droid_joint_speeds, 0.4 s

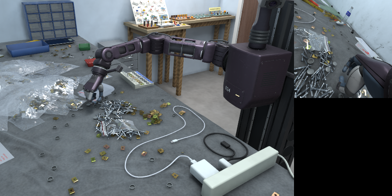R joints 97 40 -102 63 115 -52 -23, 635 -188 41, -3 5 -100, 77 64 0, 5, tips 14 27 90, 15 53 91, 5 37 61, -8 34 54, -18 33 49. Torso joints 433. Base. Camera 726 705 512, -29 -84 -45, -95 32 1

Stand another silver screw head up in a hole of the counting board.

[-0.15, -0.08, 0.29, -0.43, 0.28, -0.52, -0.97, 0.93, 0.000, 0.000, 0.000, 0.000, -0.003, 0.000, 0.000, 0.000, 0.000, 0.000, 0.000, 0.004, 0.000, 0.000, 0.000, 0.000, 0.000, 0.000, 0.000]
